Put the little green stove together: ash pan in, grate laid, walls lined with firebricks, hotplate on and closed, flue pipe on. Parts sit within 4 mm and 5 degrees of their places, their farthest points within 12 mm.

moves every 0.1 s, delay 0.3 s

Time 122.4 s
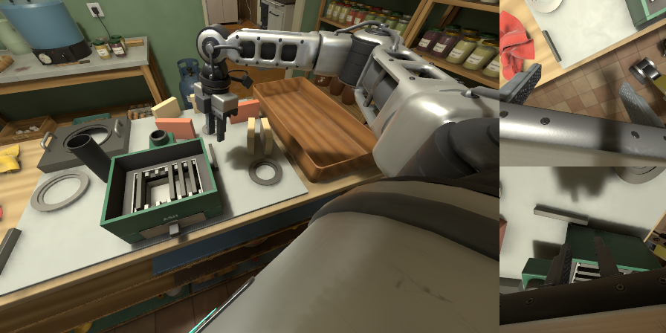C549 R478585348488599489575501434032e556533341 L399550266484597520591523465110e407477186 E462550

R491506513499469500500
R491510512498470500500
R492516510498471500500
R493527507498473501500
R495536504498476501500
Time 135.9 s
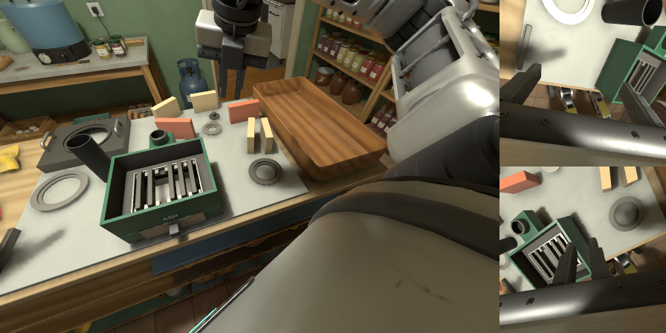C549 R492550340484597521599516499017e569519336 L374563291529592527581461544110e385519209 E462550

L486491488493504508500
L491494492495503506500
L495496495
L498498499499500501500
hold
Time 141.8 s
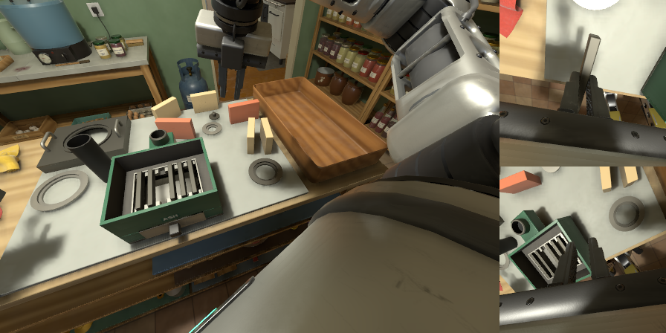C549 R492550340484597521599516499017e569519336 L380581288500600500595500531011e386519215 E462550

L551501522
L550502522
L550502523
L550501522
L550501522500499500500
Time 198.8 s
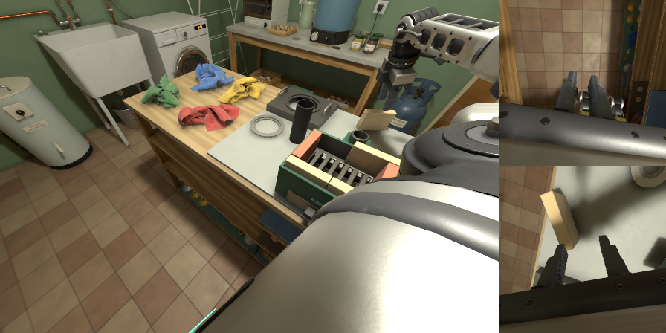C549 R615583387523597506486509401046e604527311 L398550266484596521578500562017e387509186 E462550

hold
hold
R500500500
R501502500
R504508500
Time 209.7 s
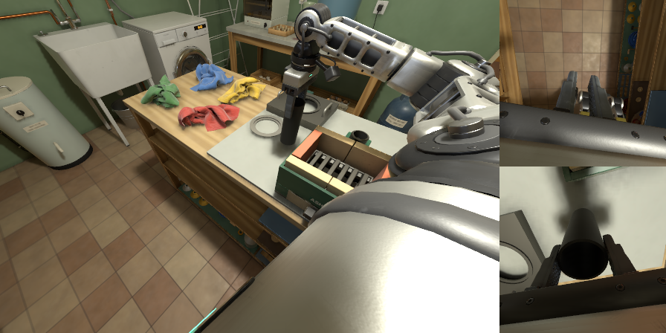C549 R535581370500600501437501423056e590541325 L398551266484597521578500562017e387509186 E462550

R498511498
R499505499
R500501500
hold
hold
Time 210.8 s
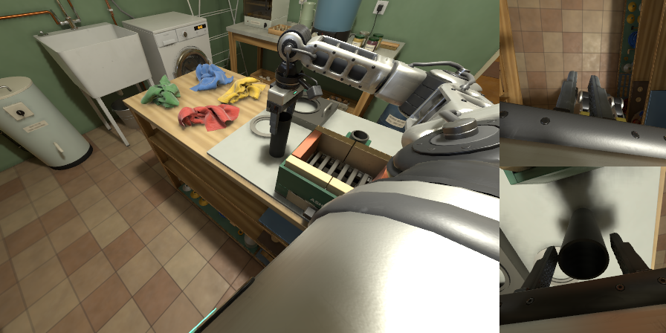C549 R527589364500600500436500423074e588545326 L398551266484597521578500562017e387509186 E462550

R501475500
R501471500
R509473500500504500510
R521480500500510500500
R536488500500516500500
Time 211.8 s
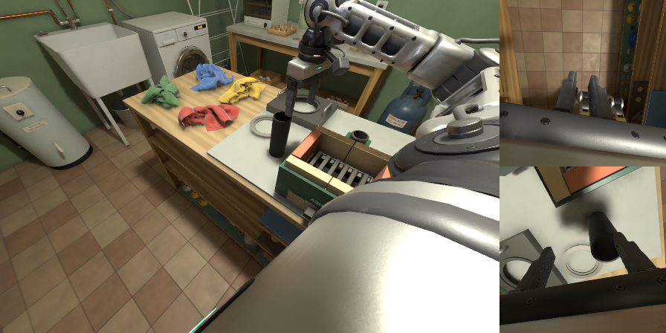C549 R538573364500600500423500436084e597533320 L398551266484597521578500562017e387509186 E462550

R555506501500524500500
R555505501500524500500
R554505501500524500500
R554506501500524500500
R554506501500524500500
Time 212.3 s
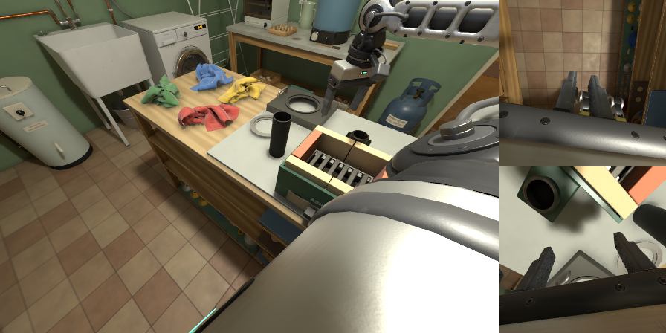C549 R567576364500600501403500475084e608514303 L398551266484597521578500562017e387509186 E462550

R554506501500524500500
R554506501499524499500
R554506501499524499500
R554506501500524500500
R554507501500523500500e501511505
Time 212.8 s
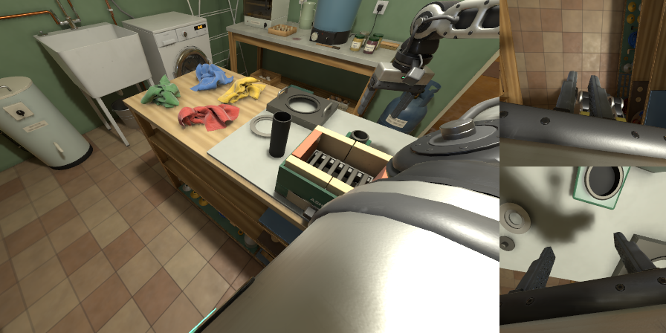C549 R600579365499600501403499525084e610508295 L398550266484597521578500562017e387509186 E462550

R552508501500523499500e500515509
R550512501500522499500
R541513501500518499500
R528514501500512500500
R514512501500507500500
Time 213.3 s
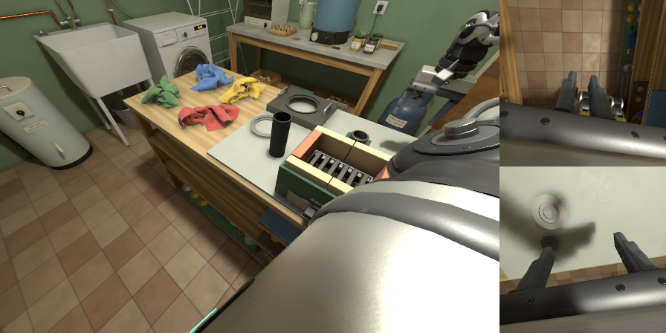C549 R629583365499600500423499564084e610512298 L398550266484597521578500562017e387509186 E462550

R505506500
hold
hold
hold
B500500505
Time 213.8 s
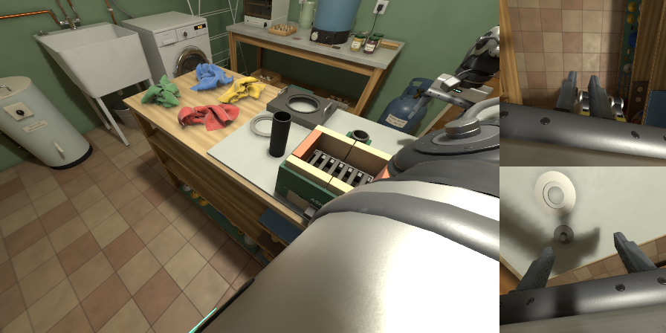C549 R642588366499600500438499579084e608518303 L398550266484597521578500562017e387508186 E462550

B500500519
R499500501 B500500537
L499500499 B500500551
R499500501 B500500557
B500500553
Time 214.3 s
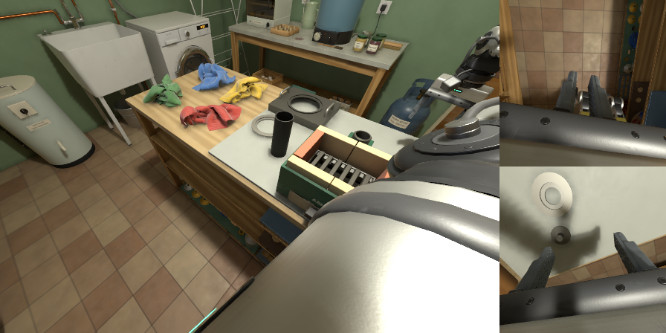C549 R642588366499600500438499578084e608518303 L398550266484597521578500562017e387508186 E461550

B500500540
B500500521
R501500499 B504500505
R502500499 L501500501 B515500499
B528500499
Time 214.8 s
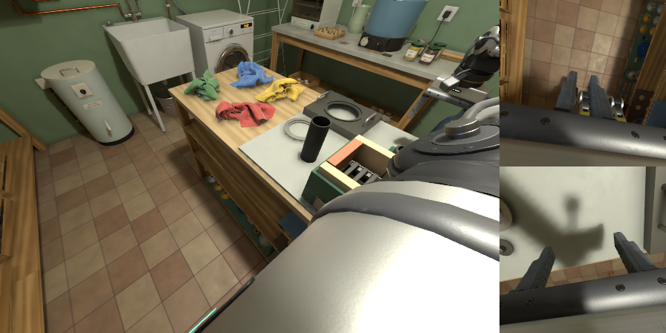C549 R641588366499600500438500578084e608518305 L398550265484597521578500562017e388509184 E462550

B541500500
B551500500
B558500500
B563500501
B564500501
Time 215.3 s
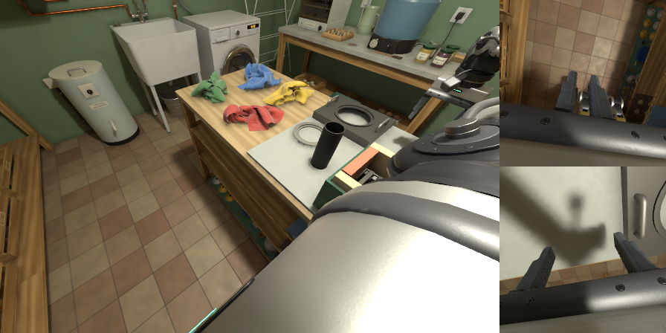C549 R642588366499600500438499578084e608518304 L398550266484596521578500562017e387508186 E461550

B562500501
B557500500
B549500500
B539500500
B527500501
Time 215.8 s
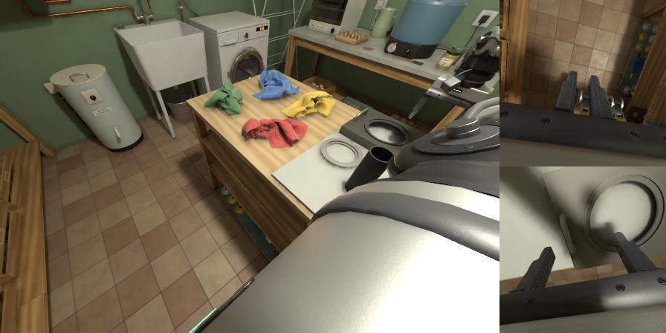C549 R642588366499600500438500578084e607518306 L398550266484597521578500562017e385508188 E462550

B514500500
hold
hold
hold
hold
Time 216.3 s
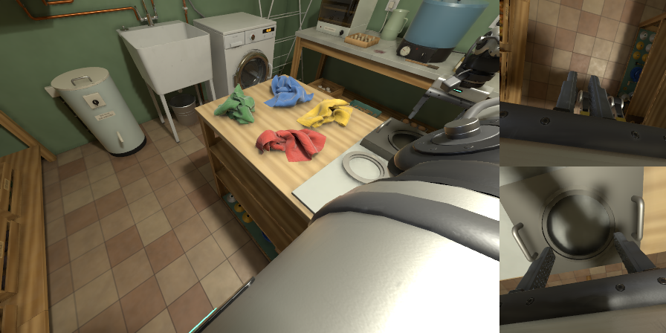C549 R642588365500600500438500578084e609518303 L398550266484597520578500562017e388508186 E462550

hold
hold
hold
R503503500
R505508499500501499500
R504520499
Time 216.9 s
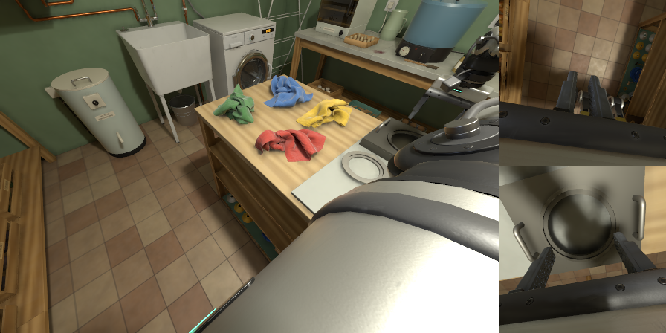C549 R642588366499600500438500578084e608518304 L398550266484597521578500562017e387508186 E462550

R503531499
R502532500
R500525501
R500513500
hold
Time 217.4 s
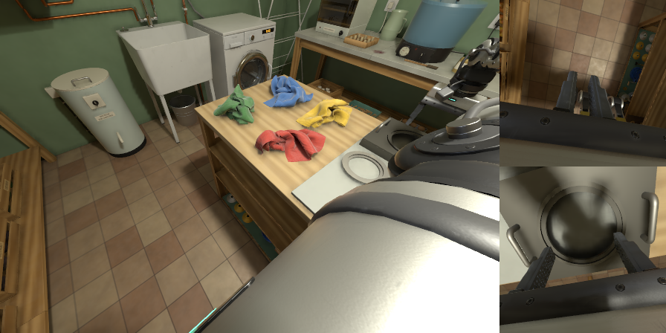C549 R644596365500600500439500579084e608522306 L398550266484597521578500562017e387508186 E462550

hold
hold
R500509499
R500519499
R500524500
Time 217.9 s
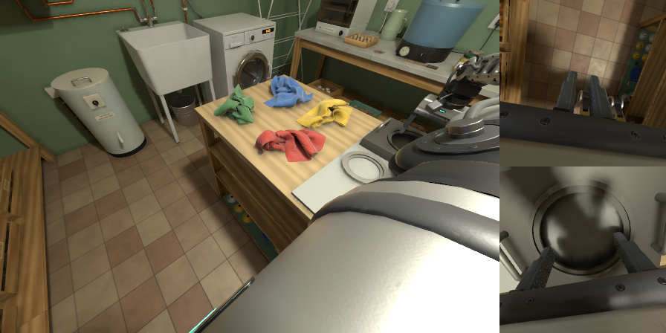C549 R644603365500600500439500579084e607525308 L398550266484597521578500562017e387508186 E462550

R500524500
R500521499
R500516499
R501508500
R501502500500500500526
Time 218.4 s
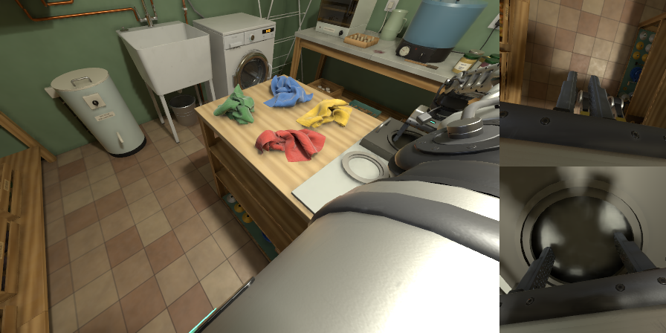C549 R643613365500600500439500579084e605529311 L398550266484597521578500562017e387508186 E462550

R500500500500499500500
R500500500500497500500
hold
hold
hold
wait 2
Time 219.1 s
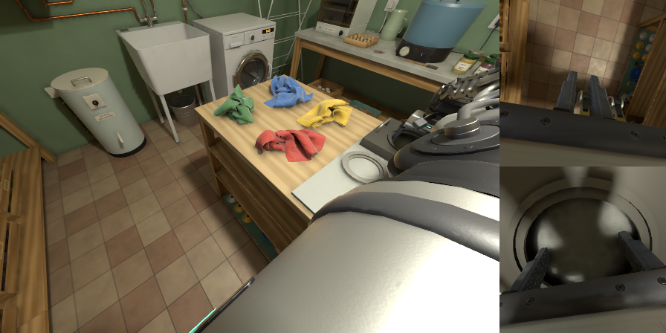C549 R644616365500600500439500579096e603532313 L398550266484597521578500562017e387508186 E462550

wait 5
R501496497
R503493494
R508493485
R514493476
R519493469
R521493469
R521493470
R520493470
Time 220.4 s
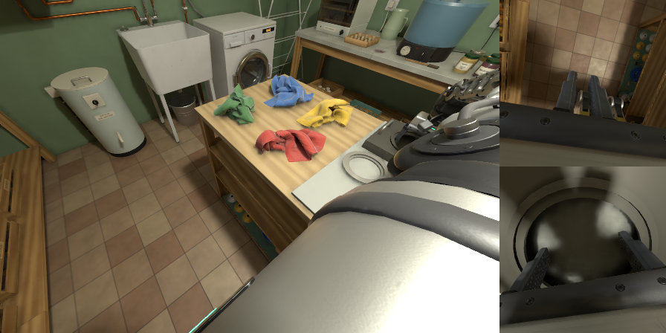C550 R644616362499600501437499578096e606528309 L398550266484597520578500562017e387508185 E462550

R520493469e509492486
R520493468e509493485
R520493469
R520493469
R520493469
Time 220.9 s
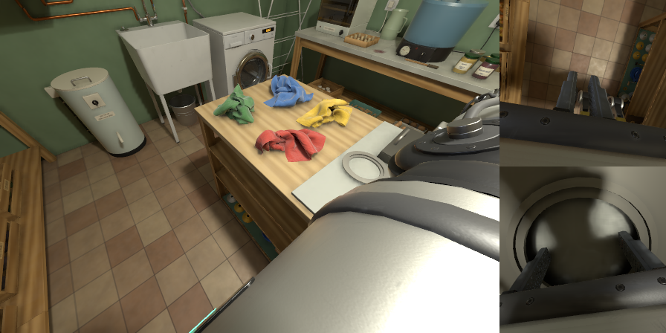C549 R653616347499600501436499577096e609523303 L398550266484597520578500562017e387508186 E462550

R520493469
R520493469
R520493470499501499500
R520493469
R519493469
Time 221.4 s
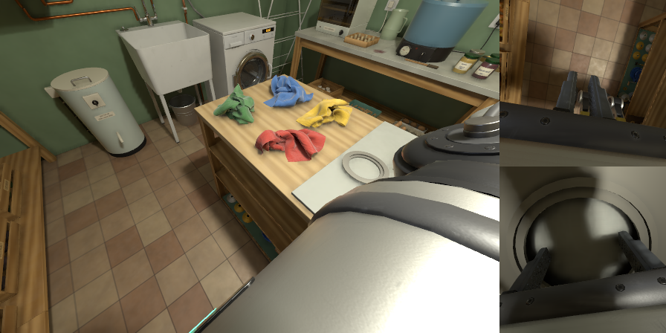C549 R659616335499600501436499577096e612522297 L398550266484597520578500562017e387508186 E462550

R520493469
R519493471e506504483
R519493471e507506479
R518493471e506506478
R515496475e505507482
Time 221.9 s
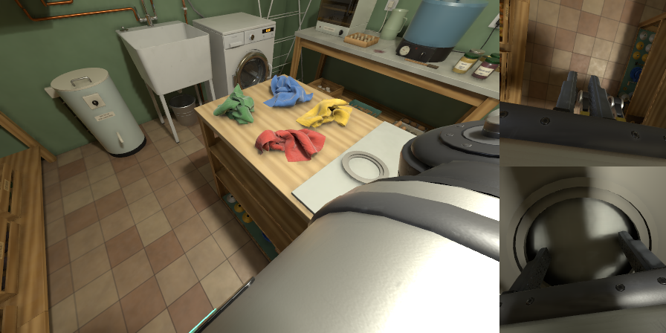C549 R668616320499600500436499577096e615523290 L398550266484597520578500562017e387508186 E462550

R509499485500501499490
R506500489499501499500
hold
hold
hold
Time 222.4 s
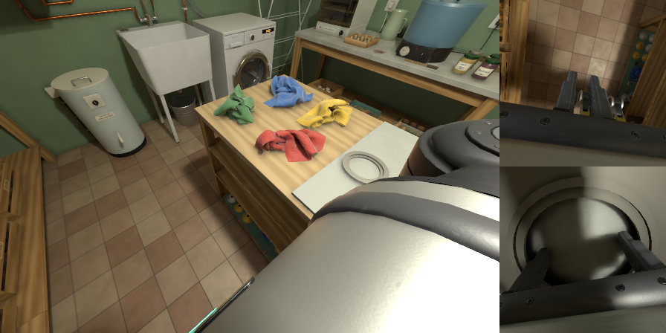C549 R674616311499600501436499577096e618527282 L398550266484597521578500562017e387508186 E462550

hold
hold
hold
R502500497500501500525
hold
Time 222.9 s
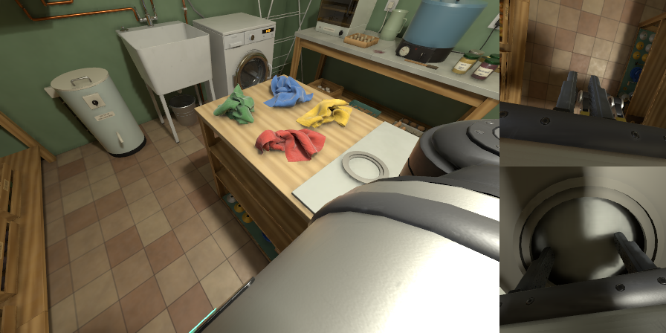C549 R675616309500600500436500577084e618527282 L398550266484597521578500562017e387508186 E462550

hold
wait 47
R503500493
R501499492
R500498491
R498497491e502494490
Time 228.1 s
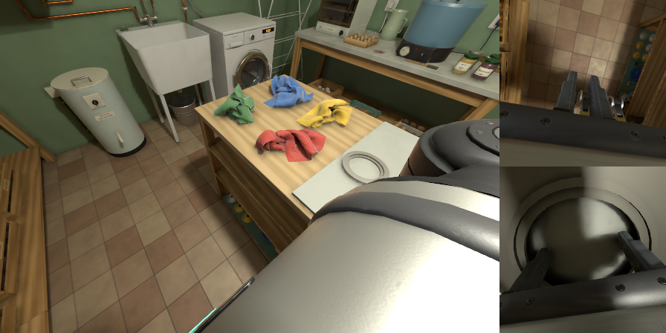C549 R675616310499600500436499577096e618527282 L398550266484597521578500562017e387508186 E462550

R497498492e502496488
R497499493
R497500494499500500490
hold
hold
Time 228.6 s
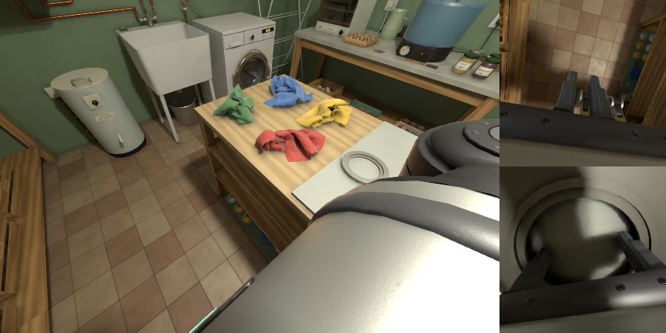C549 R673616309500600500436500577096e618525279 L398550266484597520578500562017e387508186 E462550

hold
hold
hold
hold
R500490501
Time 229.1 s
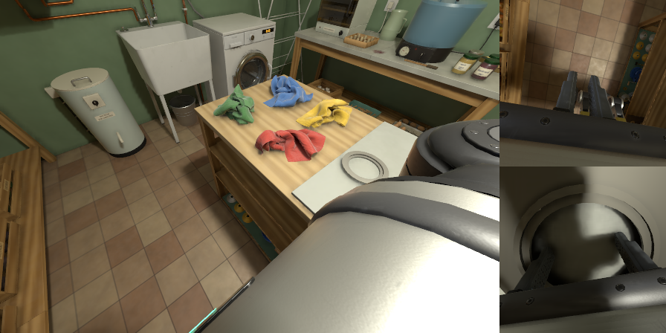C549 R673616307500600500436500577086e618525278 L398550266484597521578500562017e387508186 E462550

R500479501
R499470499
R497468500501499500500
R487469506501495501500
R474472512501489501500
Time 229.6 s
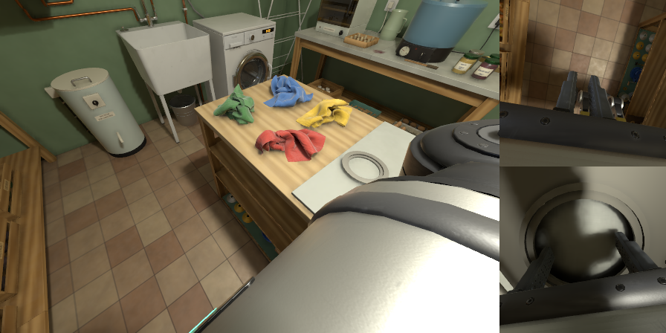C549 R673610308500600499436500577086e618521278 L398550266484597521578500562017e387508186 E462550

R462476518501484501500
R456479520502481501500
R453483522502480501500
R452485522502480501500e489477492
R451485522502479502500
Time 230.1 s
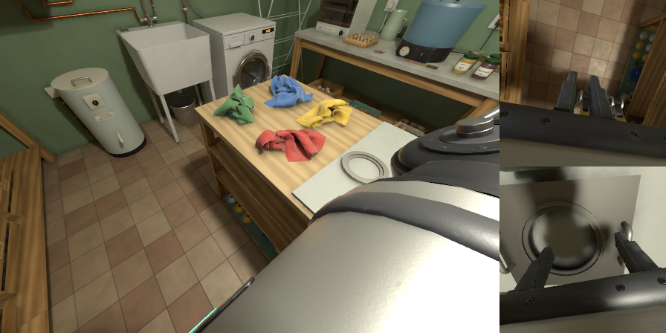C549 R663596312499600501426499567086e614504275 L398550266484597521578500562017e387508186 E462550

R451485522503479502500
R451486522503479501500
R451486522503480501500
R452485522502480501500
R452485522502479500500
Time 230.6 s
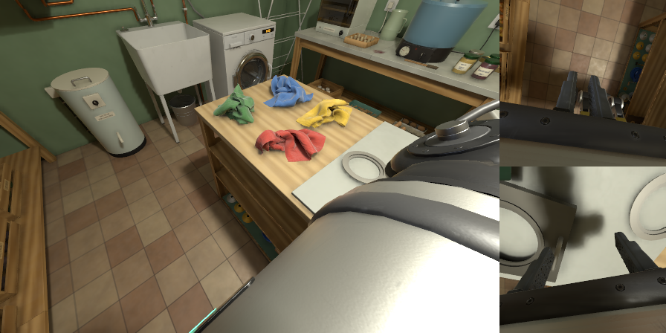C549 R634586325497600505405495530086e608491272 L398550266484596521578500562017e387508186 E462550

R452486522503479500500
R452486522503480500500
R452485522503480501500
R451485522503479500500
R451486522503479500500
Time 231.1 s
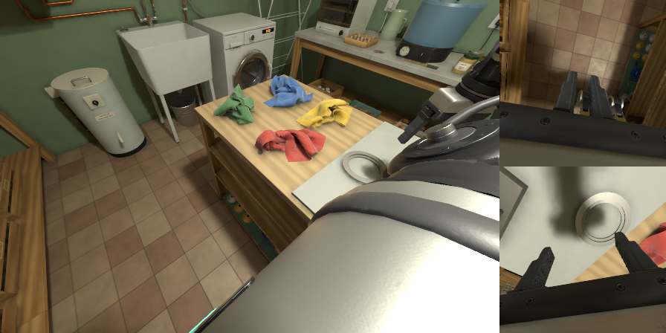C549 R611579336495600507400495496086e603484274 L398550266484597521578500562017e387508186 E462550

R451486521504480500500
R451485519504480500500
R450485517504479499500
R449485516504479499500
R448485514503479499500
